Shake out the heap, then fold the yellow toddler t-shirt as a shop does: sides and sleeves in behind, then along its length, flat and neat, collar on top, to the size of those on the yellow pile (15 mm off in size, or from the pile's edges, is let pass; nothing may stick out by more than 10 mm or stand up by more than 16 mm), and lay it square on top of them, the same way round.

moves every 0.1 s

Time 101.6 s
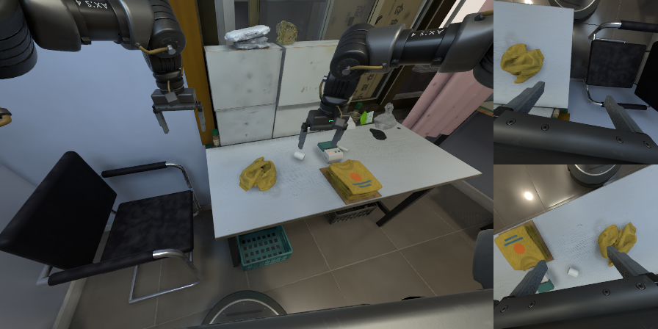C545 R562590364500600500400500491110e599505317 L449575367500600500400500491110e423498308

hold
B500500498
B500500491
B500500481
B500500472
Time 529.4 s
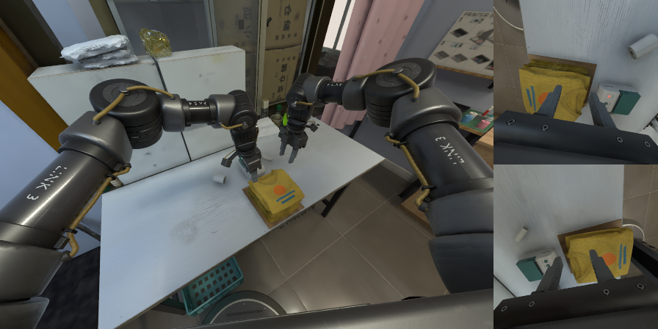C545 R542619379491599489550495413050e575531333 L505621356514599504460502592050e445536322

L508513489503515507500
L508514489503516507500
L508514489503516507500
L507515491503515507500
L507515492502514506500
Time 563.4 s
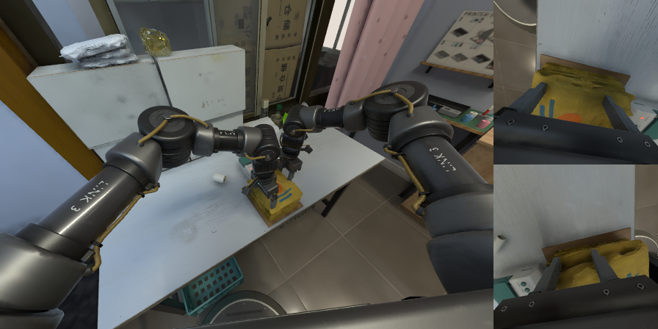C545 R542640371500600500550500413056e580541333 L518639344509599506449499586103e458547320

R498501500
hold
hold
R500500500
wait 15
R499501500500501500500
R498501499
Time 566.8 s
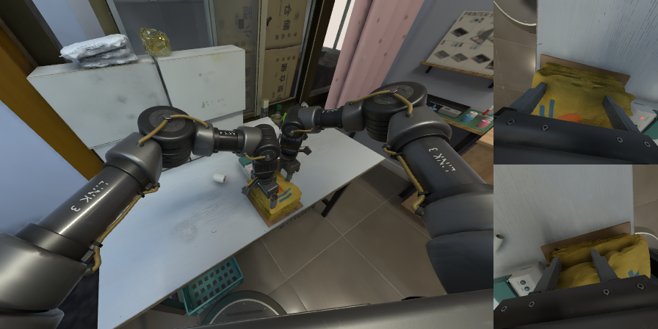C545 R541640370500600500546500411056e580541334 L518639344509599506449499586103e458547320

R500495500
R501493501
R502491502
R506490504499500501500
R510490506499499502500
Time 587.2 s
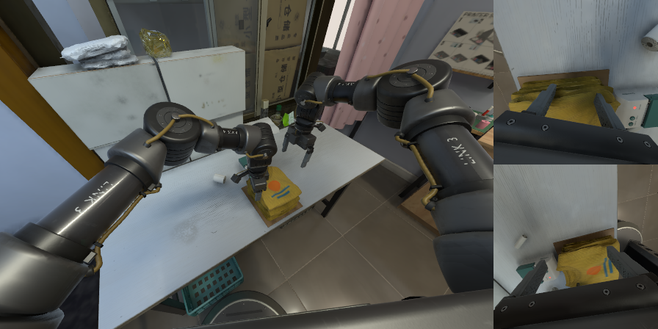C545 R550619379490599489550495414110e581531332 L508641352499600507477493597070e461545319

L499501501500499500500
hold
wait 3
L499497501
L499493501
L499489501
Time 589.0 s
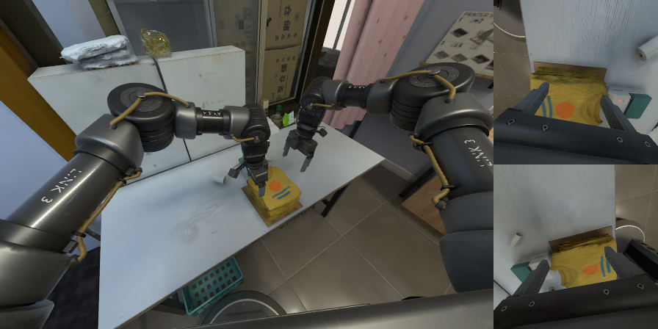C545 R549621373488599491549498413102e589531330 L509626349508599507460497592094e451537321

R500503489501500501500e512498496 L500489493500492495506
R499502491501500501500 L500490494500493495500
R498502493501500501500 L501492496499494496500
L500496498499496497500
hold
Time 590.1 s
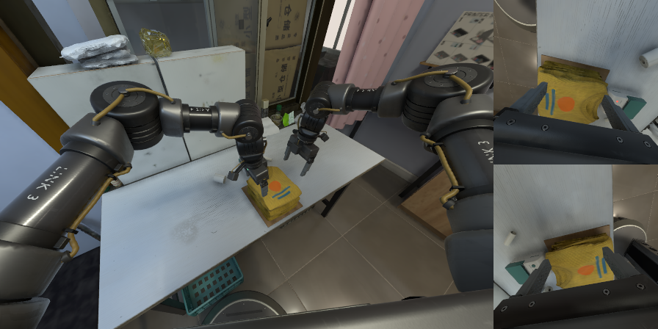C545 R549622369487599493549500413092e595531328 L510622346513599508451499587097e445536322

R503506480 L514507486501500502500
R504507477502501500491 L517508484501500502492
R505509474502501500500 L519509482501499502500e523501496
R505510472503500500492 L519510481501499502492e523504496
R505511472503500500500 L520510481501500503500e525505495
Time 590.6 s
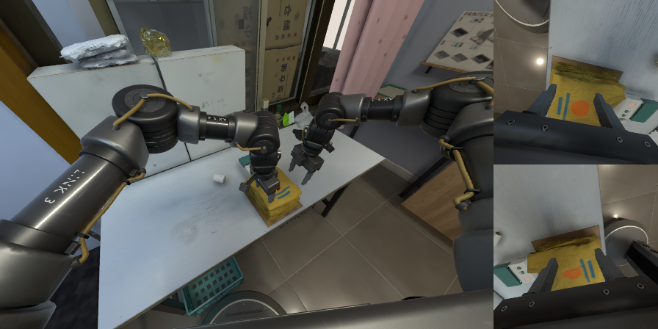C545 R551626357487599497549504413067e605533324 L518626339510599510450496586067e454538321

R504511473503500500492 L519511481501500502491
R504512474502500500500 L518512482502500502500
R504511478502500500491 L515511485502500502492
R503511483502500500500 L512510489501500503500
R502511489502500501500 L507511493501499502497
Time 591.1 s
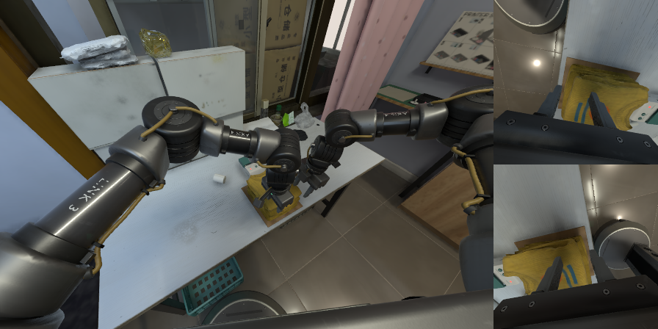C545 R553632346487599502549508413050e612537321 L526632331506599512450492586050e465542318

R500512496502501501500 L503512497502499502500
R499513500502501501495 L500513500502500501500
R498513502502500501500 L499513501502500501500
R499512501502500501497e501505500 L498512502502500501494
R499510501 L499510501
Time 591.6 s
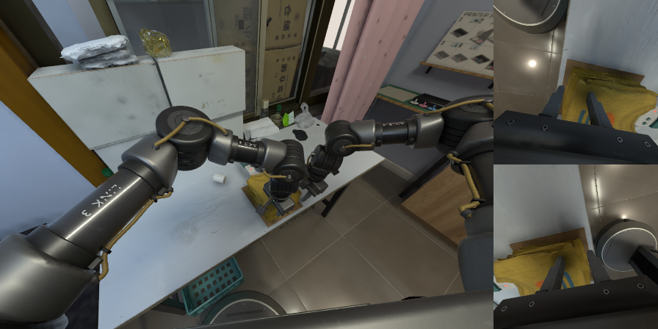C545 R553638345485599505548512413042e614541320 L526638330503599515450488586041e469546317

R499506501501500501500 L499506501501500500500
L499503501
hold
hold
hold
R499500501501500500496 L499500501501500501497
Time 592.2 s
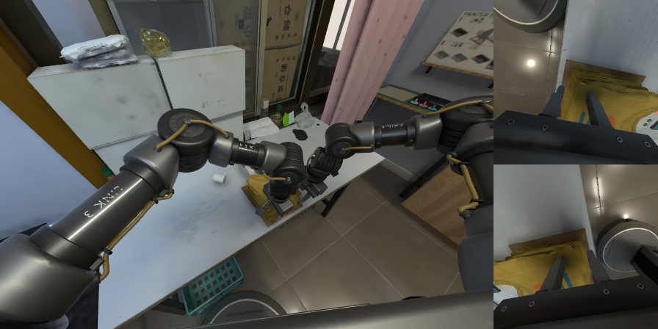C545 R553640345484599506548513413042e614542321 L526640331503599516450487586041e469547317

hold
R499500502502500501500 L499500502502500501500
R499500502502500501497 L499500502502500501497
R499500503502500501497 L499500502502500501500
R498500503502500501497 L499500502502500501497
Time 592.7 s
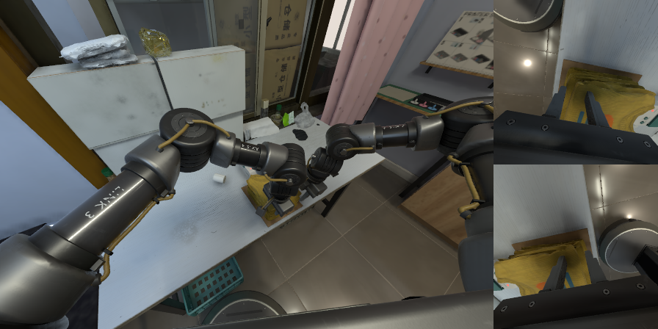C545 R552640346483598509548516414035e614542320 L526640331501598519450484585035e470547316

R498500503502501501497 L498500503502499501500
R498500502502501501497 L498500503502499501497e501503500
R499500502502500501497 Le499506501
R499500502502500501497 L499500501501500501497
R499501502501500501497 L499501502501500501500
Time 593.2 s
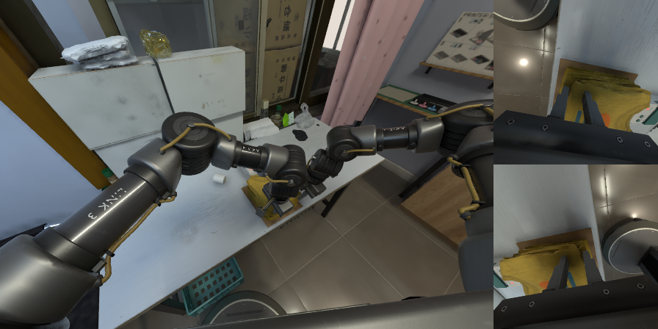C545 R552640347482598512547520414028e615543320 L525640333499598522449481584026e470549316

R499499502501500501497 L499500502502500501497e502502500
R499500502501500501497 L498500502e499506501
R499499501501500501497 L499500501501500501497e498505499
R499500502501500501497 L499500502e501504500
R499500502501500500497 L499500501501500501497e501504500
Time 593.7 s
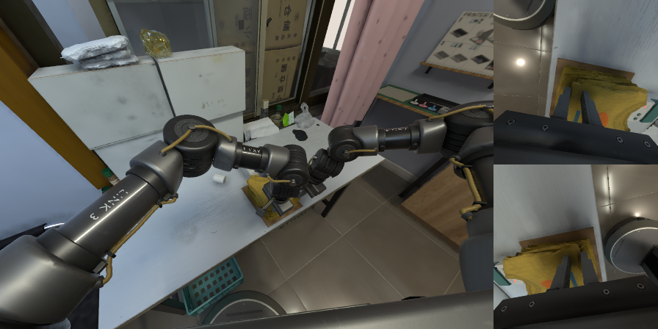C545 R551640348480597514546522414020e616544319 L525640333498597524450478584020e471550316

R499500501501501500497 L499500501
R499499501 L499500501501500500497
R499499501501500501497 L499499502501500500500
R499500501 L499500501501500500497
R500500500501500500497
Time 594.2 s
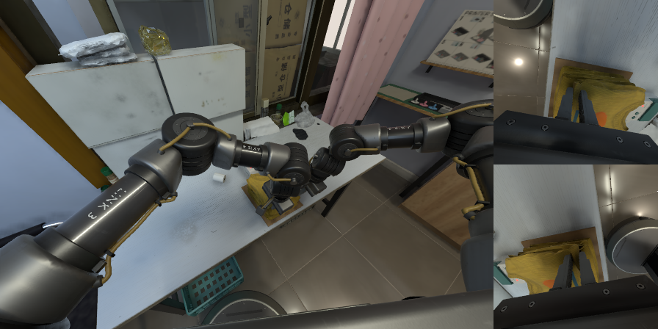C545 R551638349479597516546524414014e617543319 L524638334497597526450477583012e471549316

L500501500500500501497
R499500500500500500497
L500501500500500500497
R500500501500500500497
R500501500
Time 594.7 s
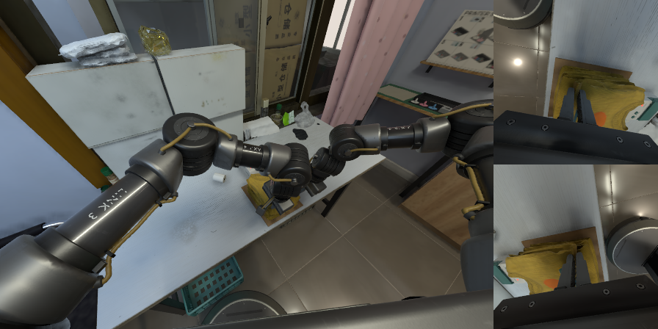C545 R551638349479597516546524414004e617543319 L524638334497597526450476583008e471549316

hold
R500501500
hold
R500500500500500500507
R500500500499500500500 L500501499
R501501499 L500501499499500499500
R501501498498500499500 L501501498498500499500
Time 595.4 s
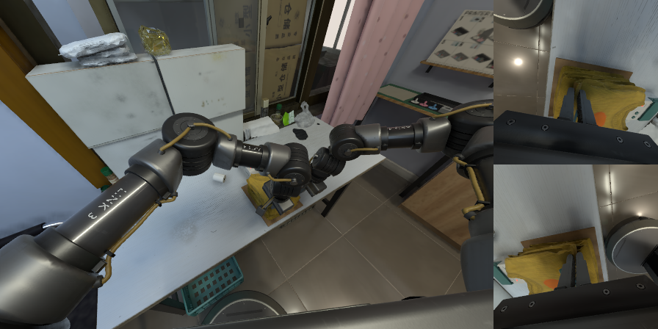C545 R551638348480597515546523414004e617543319 L524638334498597525450477583008e471549316

R501501497 L501501497497500499500
R501500498498499498500 L502501496497500499500e500496501
R502500497498499498500 L502501496498500498500e498494501
R502499497498500499500 L502501497498500498500
R502500497498500499500 L501501497
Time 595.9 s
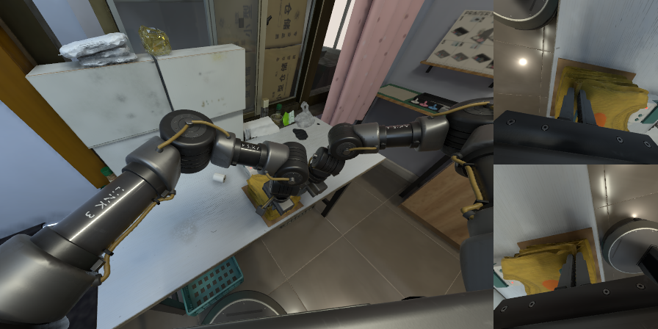C545 R552638347482598512547519414004e616542319 L525638333500597522449481584008e470548316

R501500498498500499500 L502501497498501499500
L501501497498501499500
hold
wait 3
R500500499499500500500 L501502499499500500500
R501500499 L501502498
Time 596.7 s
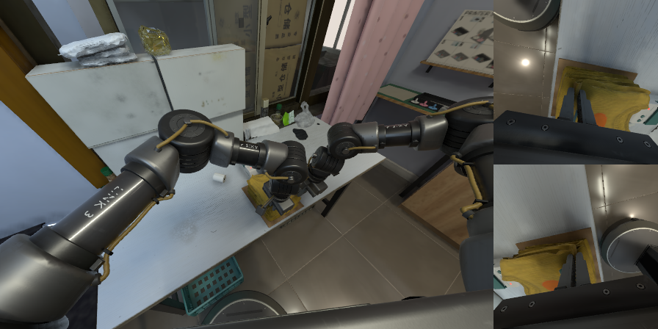C545 R552638346482598510547517413004e615542320 L525638332500598521450482585008e469548317

R501500499499500499500 L501501497498500499500
R501500499499500499500 L502501497
R500498499499500499500 L501500498498500499500
R500497499499500499500 L501498498
R500496499499500499500 L501497498498500499500
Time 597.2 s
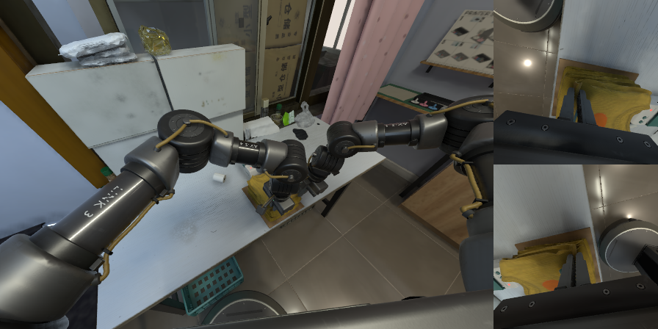C545 R553637346484598508547515413004e615541320 L526637331501598519450484585008e469548317

R501496499498499499500 L501497498
R501497498 L501498498499500499500
R501499497 L501499498499501499500
R501500496499500499500 L501500497498501499500
R502500496498500499500 L502500496498500499500
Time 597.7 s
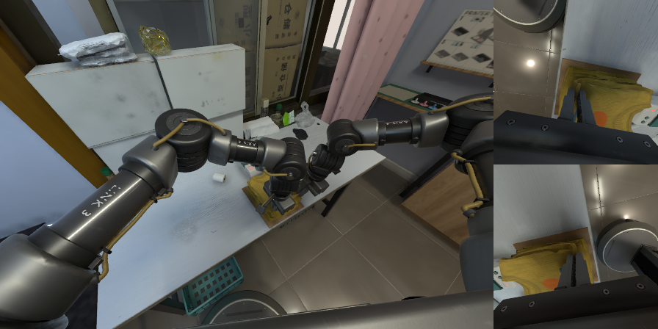C545 R553636345485599506548513413004e614540320 L526636330503599516450487586007e468547317

R502500497498500499500 L502500496498500499500
R502500497498500499500 L501500497
R501502498498500499500 L501502498498500499500
R500503499498500499500 L500504499498500499500
R500503500
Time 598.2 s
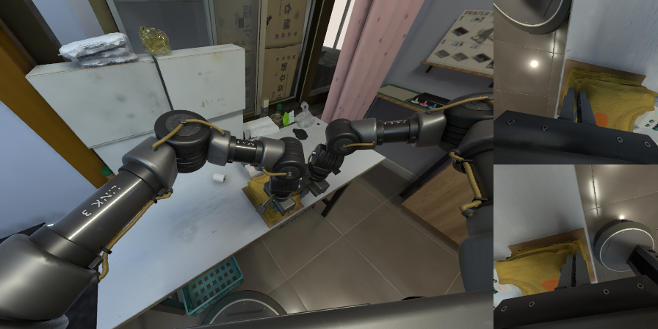C545 R554637344486599503548509413004e613540321 L527637329504599513450491586007e467548317

hold
hold
hold
L500501500
hold
R500500500500500500510
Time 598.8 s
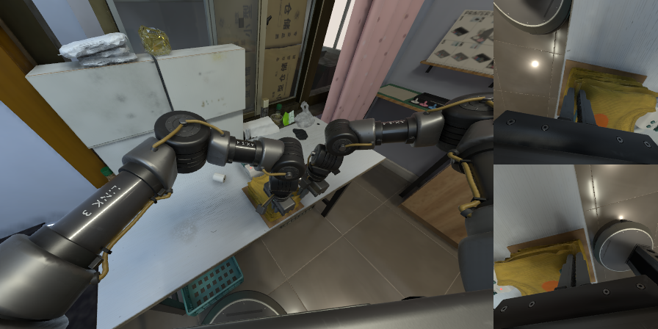C545 R554637344487599502548509413004e613540321 L527637329505599513450491586007e467549317

R500500499500500500504 L500501499
R501500498499500499508 L501501499499500499505
R501500498 L501501498
R501500498499500499513 L501501498499500499511
R501500497 L501500497
